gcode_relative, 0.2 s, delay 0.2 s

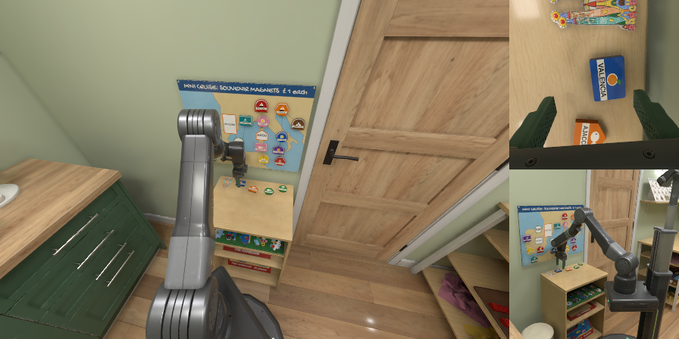R 505 -460 59, 5 -6 -100, 63 -77 8, 80. Base. Head -40 40. Camera -103 -57 742, 59 -49 -64, -64 -77 0

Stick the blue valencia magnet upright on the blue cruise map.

G91 G1 X0.3 Y-0.1 Z-0.2
